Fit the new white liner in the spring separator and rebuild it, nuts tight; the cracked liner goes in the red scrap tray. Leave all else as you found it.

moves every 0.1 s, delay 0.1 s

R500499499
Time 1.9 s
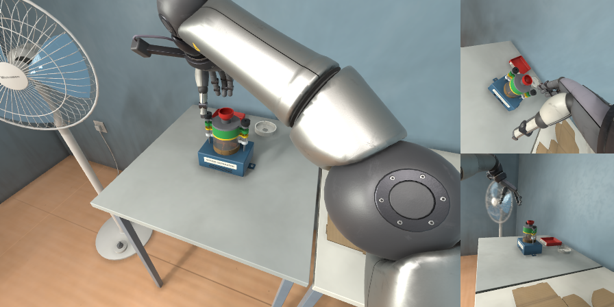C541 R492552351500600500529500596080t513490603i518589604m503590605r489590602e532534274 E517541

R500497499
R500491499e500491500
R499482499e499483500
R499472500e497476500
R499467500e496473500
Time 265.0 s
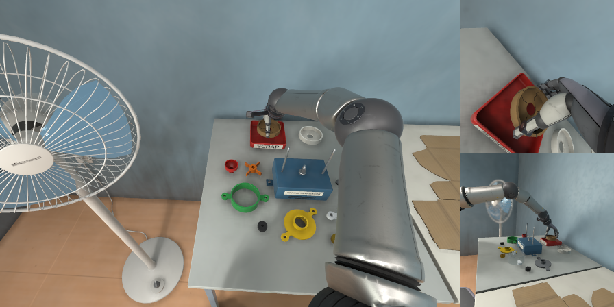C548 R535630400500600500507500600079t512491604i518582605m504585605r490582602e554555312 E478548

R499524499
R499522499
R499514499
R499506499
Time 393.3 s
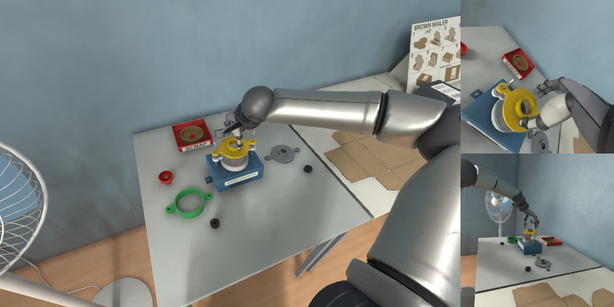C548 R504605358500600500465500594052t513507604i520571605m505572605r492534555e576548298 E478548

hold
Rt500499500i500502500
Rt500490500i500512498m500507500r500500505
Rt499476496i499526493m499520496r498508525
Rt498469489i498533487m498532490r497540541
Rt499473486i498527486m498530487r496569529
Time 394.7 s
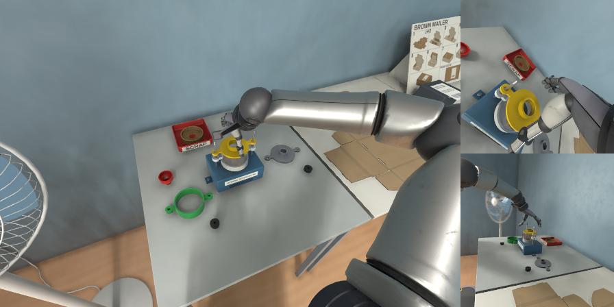C548 R502605356500600500465500594080t513476595i518602596m504602598r490600596e576548298 E478548

R451501457500499500500i500496502m500497502
R447502452500498500500t500499500i500498501
R445504450t500499499i500495503m500496502e459482512
R445507450500498501500t500497499i500499501m500499501e455485513
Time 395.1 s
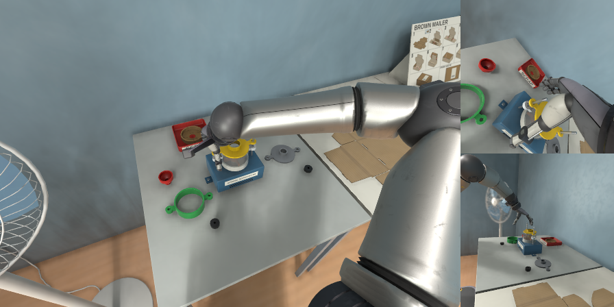C548 R487606343500600500464500593080t513481599i518596599m504597601r490597598e568542301 E478548

R451517456t500502501i500501500
R461531465t500509503i500497501m500498500
R474545477t500503501i500501500m500501500
R486554487
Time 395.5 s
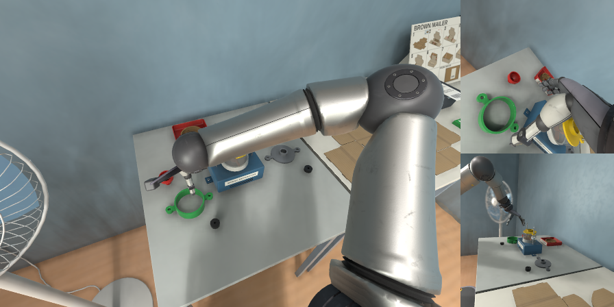C548 R472612330500600500462500593080t513485600i518594601m504595602r490597598e553539306 E478548

R494553494e479525516
R498546497e486525514
R499534498
R499519499500499500500
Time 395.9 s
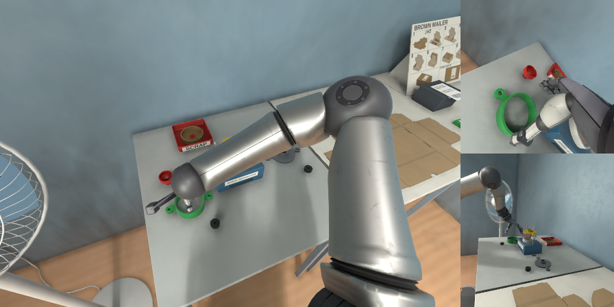C548 R470629327499600500462500593080t513483600i518596600m504597602r490597598e545545310 E478548

hold
hold
R500500499
hold
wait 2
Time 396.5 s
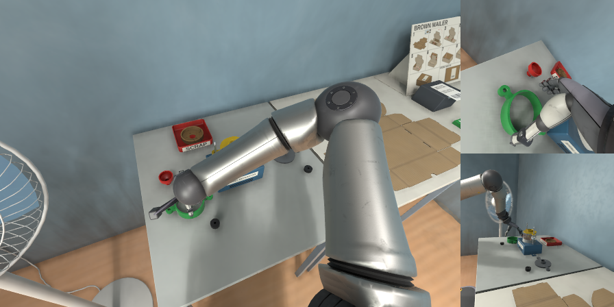C548 R470632327499600500462500592080t513483600i518596600m504597602r490597598e543548312 E478548

hold
R501506498500501500500
R501514498
R501520497
R500520498
R500514499
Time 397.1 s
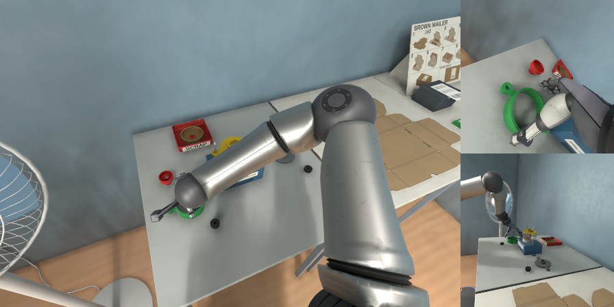C548 R470636327500600500462500593080t513483600i518596600m504597602r490597598e542550313 E478548

hold
hold
hold
hold
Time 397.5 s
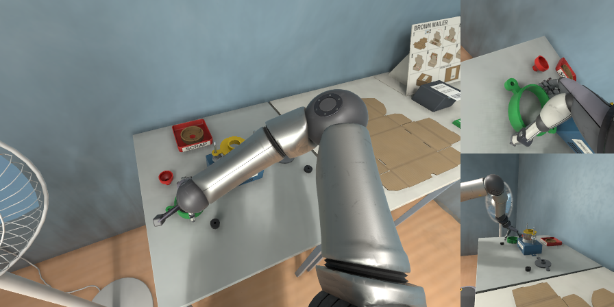C548 R470639327499600500462500593080t513483600i518596600m504597602r490597598e541552314 E478548

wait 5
R500499499
hold
hold
Rt500504502i500493504m500494503r500495503
hold
Ri500492504m500494503r500495503
Rt500502501i500493502m500494501r500495502
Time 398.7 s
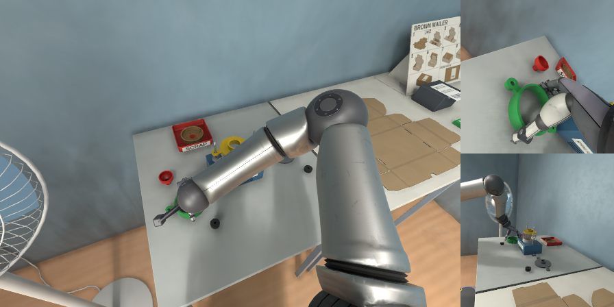C548 R470639327499600500462500593080t513486601i518590604m504591605r490593601e541552314 E478548

Rt500503502m500494501r500495501
Ri500502499m500495500r500495501
Rt500498499m500495500r500494500
R499500499m500495500r500495500
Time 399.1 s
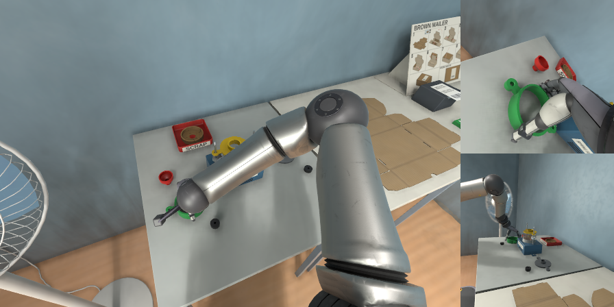C548 R470639327499600500462500593080t513487602i518588604m504586605r490587602e541552314 E478548

Rt500507502i500493502m500499500r500493500
Rt500517505i499488503m500499500
Rt500525505i499484503m500497500
Rt500524504m500494500r500496501
